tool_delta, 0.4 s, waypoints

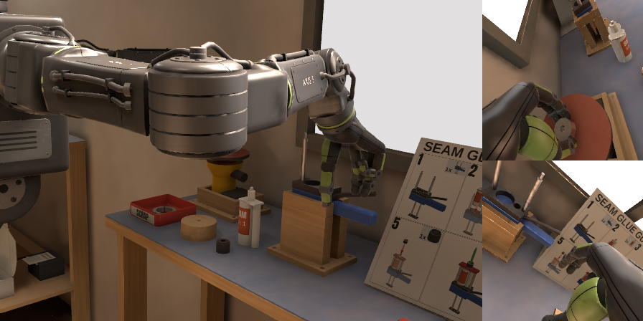R 176 259 863, 1 100 1, 73 -1 68, 70, tips 15 4 125, 24 89 125, 6 90 126, -10 40 66, -22 39 60. L -30 301 1382, 0 100 1, -88 0 47, 23, tips 16 -28 124, 24 -65 125, 7 -66 125, -10 -42 56, -22 -41 51. Base. Camera 465, 1 24 97, 100 -4 0

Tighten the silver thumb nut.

R500501500500500500501t500500500i500501500m500501500r500500499l500500500 L499499500501500526505t500504500i500497500m500496500r500500501l501500500 B500500500
